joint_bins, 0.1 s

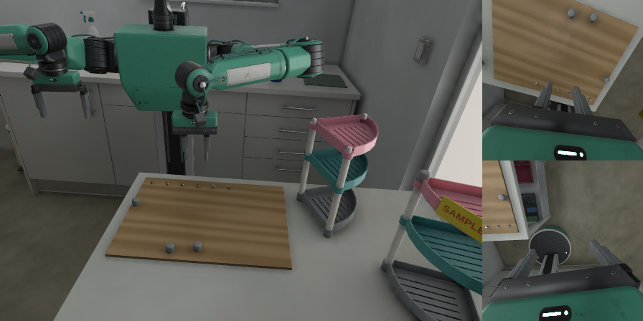R joints 111 59 -92 127 -71 97 -112, 434 -252 235, 0 0 -100, 0 -100 0, 110. L joints 106 33 -100 97 103 -88 63, 596 132 188, 1 1 -100, 0 -100 -1, 41. Torso joints 604. Base. Camera 1355 165 631, -85 10 -52, 9 99 5

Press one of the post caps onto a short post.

128 128 128 128 128 128 128 255 126 119 125 127 125 134 131 95 129 128 128 128
